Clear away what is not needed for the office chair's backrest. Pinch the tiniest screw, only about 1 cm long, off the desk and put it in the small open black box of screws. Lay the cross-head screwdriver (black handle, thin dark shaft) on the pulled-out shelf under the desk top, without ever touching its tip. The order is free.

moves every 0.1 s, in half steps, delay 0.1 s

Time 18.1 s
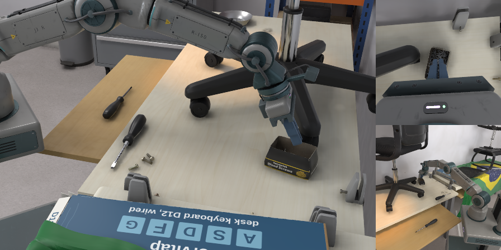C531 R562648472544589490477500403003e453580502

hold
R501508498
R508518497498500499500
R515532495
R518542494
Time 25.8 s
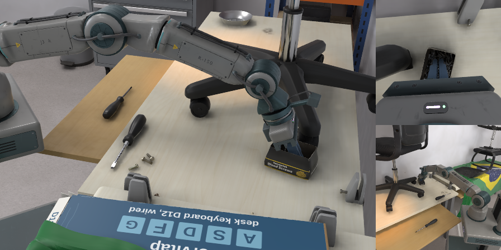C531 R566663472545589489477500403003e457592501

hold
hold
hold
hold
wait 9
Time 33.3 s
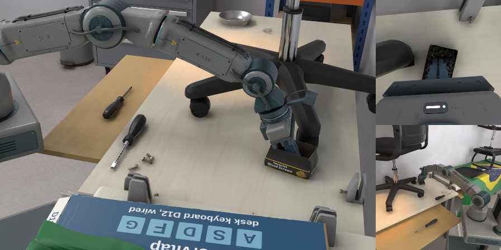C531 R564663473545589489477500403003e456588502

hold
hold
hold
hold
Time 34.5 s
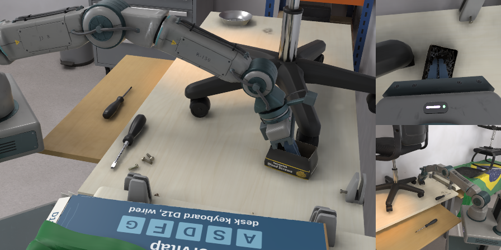C531 R564663473545589489477500403003e456588502

hold
hold
hold
hold
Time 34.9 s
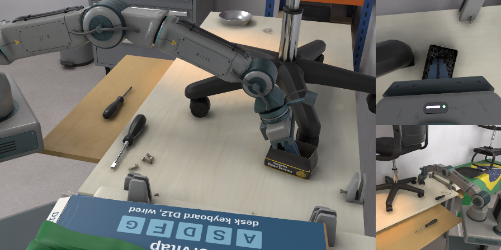C531 R564663473545589489477500403003e456588502

hold
hold
hold
hold
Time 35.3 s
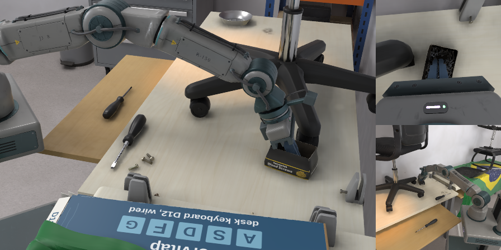C531 R564663473545589489477500403003e456588502

hold
hold
hold
hold
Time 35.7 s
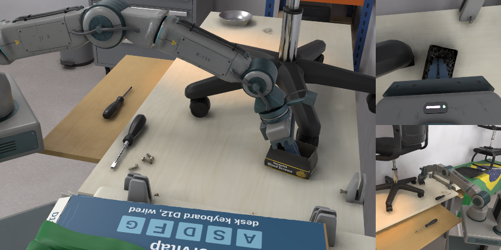C531 R564663473545589489477500403003e456588502

hold
hold
hold
hold
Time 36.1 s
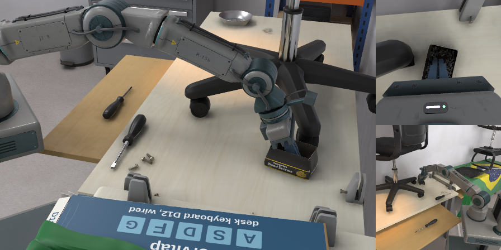C531 R564663473545589489477500403003e456588502

hold
hold
hold
hold
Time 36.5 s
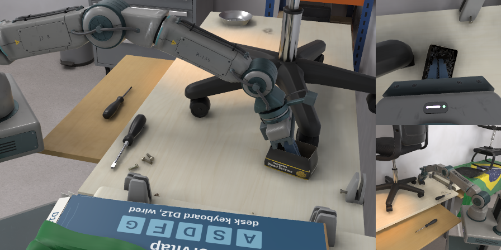C531 R564663473545589489477500403003e456588502

hold
hold
hold
hold
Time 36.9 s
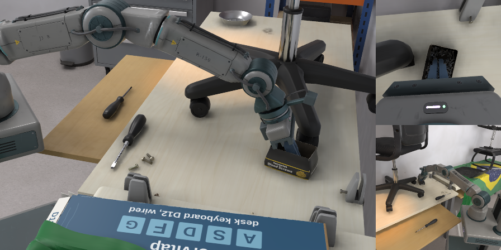C531 R564663473545589489477500403003e456588502

hold
hold
hold
hold
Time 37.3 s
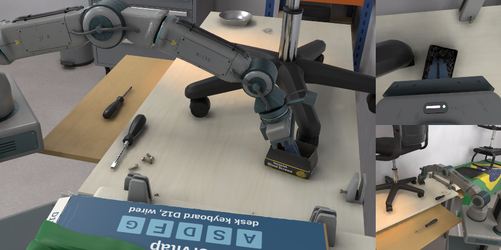C531 R564663473545589489477500403003e456588502

hold
hold
hold
hold
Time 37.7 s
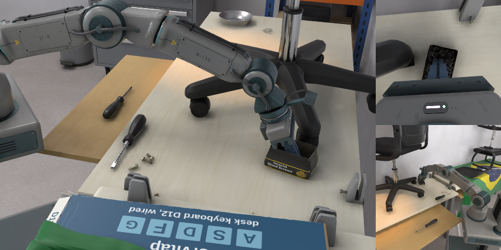C531 R564663473545589489477500403003e456588502

hold
hold
hold
hold
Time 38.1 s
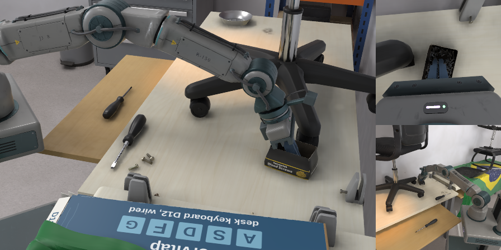C531 R564663473545589489477500403003e456588502

hold
hold
hold
hold
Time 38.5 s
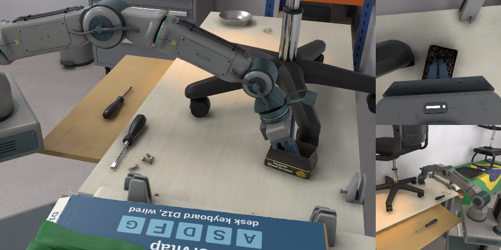C531 R564663473545589489477500403003e456588502

hold
hold
hold
hold
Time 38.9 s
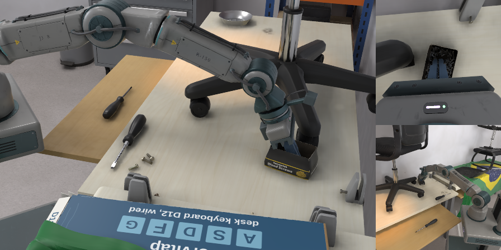C531 R564663473545589489477500403003e456588502

hold
hold
hold
hold
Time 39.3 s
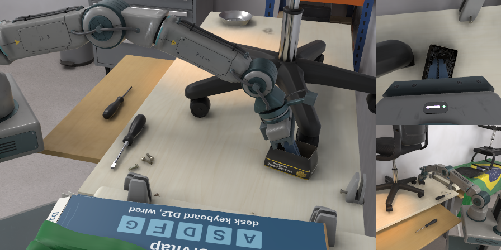C531 R564663473545589489477500403003e456588502

hold
hold
hold
hold
hold
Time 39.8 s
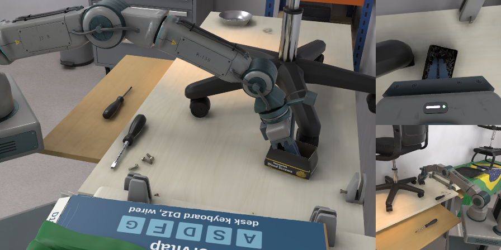C531 R564663473545589489477500403003e456588502

hold
hold
hold
hold
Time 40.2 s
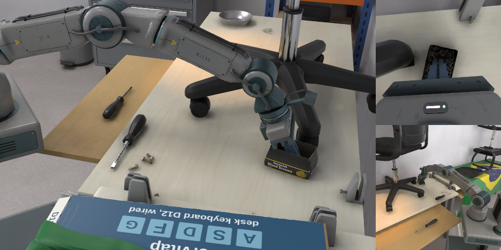C531 R564663473545589489477500403003e456588502

hold
hold
hold
hold
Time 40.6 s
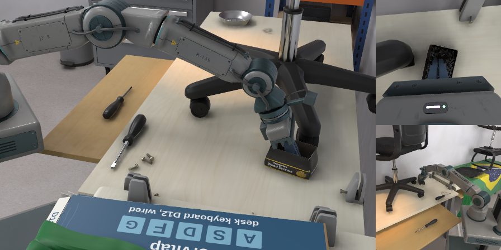C531 R564663473545589489477500403003e456588502

hold
hold
hold
hold
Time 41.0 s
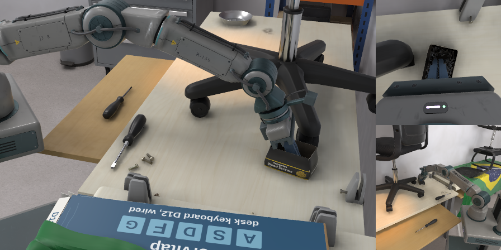C531 R564663473545589489477500403003e456588502

hold
hold
hold
hold
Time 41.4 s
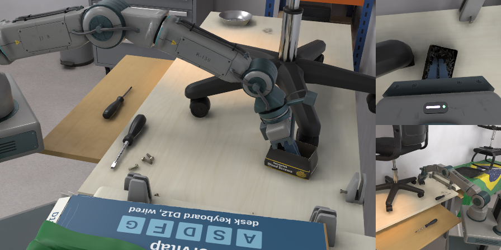C531 R564663473545589489477500403003e456588502

hold
hold
hold
R500502500
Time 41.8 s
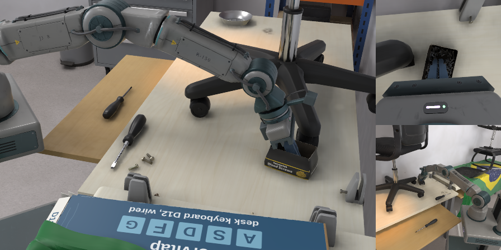C531 R564663473545589489477500403003e456588502

R500500500
R497500500
R495502503
R493504505
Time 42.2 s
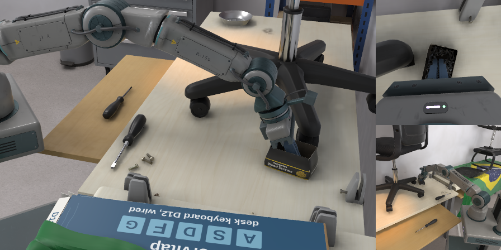C531 R564663473544589489477500403003e456588502

R493504505
R490506505
R490506505
R490506505
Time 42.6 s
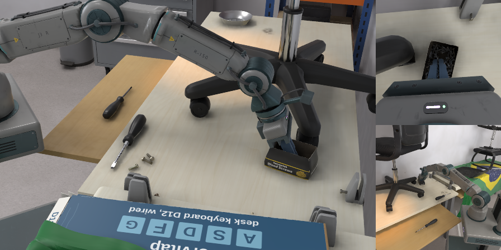C531 R563663475545589489477500403003e455585503

R493506505
R499506502
R501506498
R503506497
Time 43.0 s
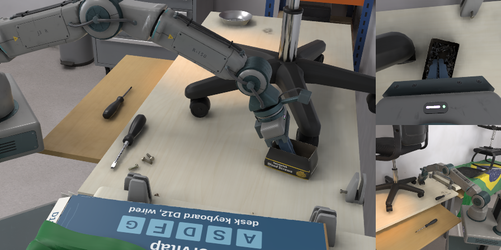C531 R562663475545589489477500403003e455584503

R501506498
hold
hold
hold
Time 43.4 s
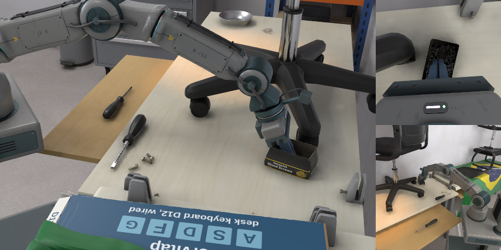C531 R562663475545589489477500403003e455584503

hold
hold
hold
hold
hold
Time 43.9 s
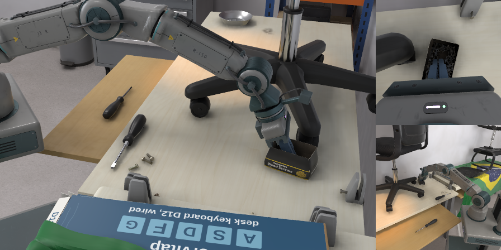C531 R562663475545589489477500403003e455584503

hold
hold
hold
hold
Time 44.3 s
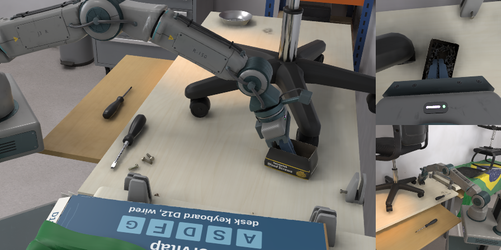C531 R562663475545589489477500403003e455584503

hold
hold
hold
hold
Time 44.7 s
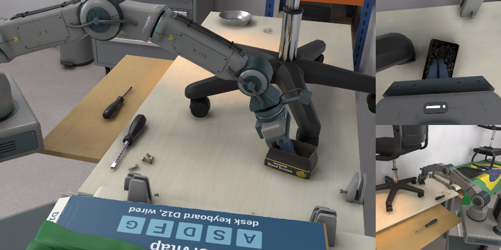C531 R562663475545589489477500403003e455584503

hold
hold
hold
hold
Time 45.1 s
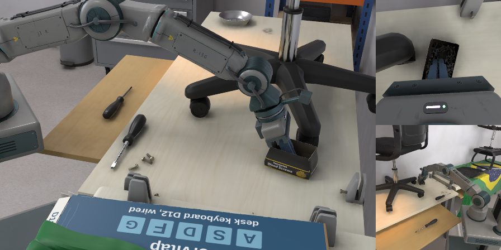C531 R562663475545589489477500403003e455584503

hold
hold
hold
hold
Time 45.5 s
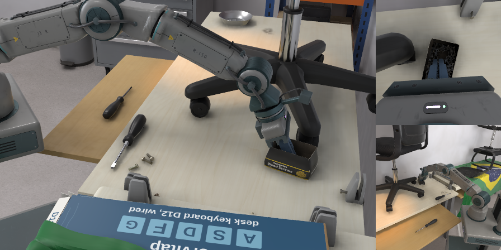C531 R562663475545589489477500403003e455584503

hold
R500500500
R500494500
R503490497
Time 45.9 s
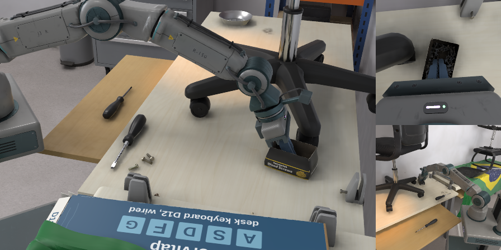C531 R562663475545589489477500403003e455584503

R507488495
R511492491
R516496487
R517500486
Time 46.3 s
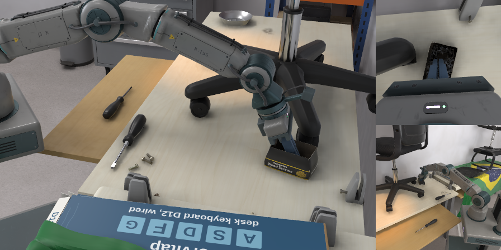C531 R563661474544589489477500403003e455586503

R518502489
R511506493
R505508497
R503504500
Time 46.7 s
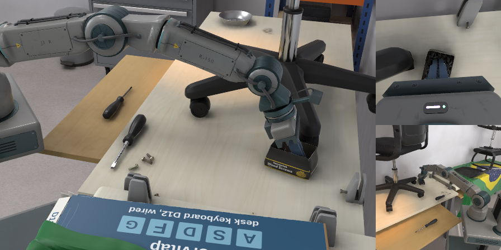C531 R566661471544589489477500403003e457593501

hold
R500502500
hold
hold
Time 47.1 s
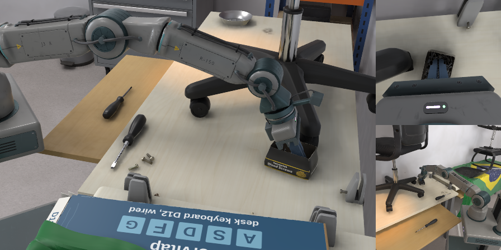C531 R567662471544589489477500403003e457594501

hold
hold
hold
hold
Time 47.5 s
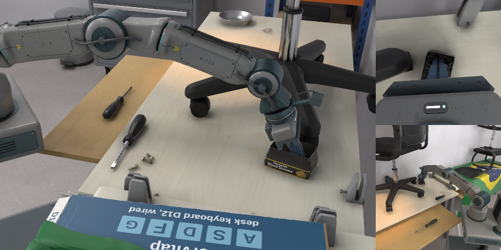C531 R567662471544589489477500403003e457594501

hold
hold
hold
hold
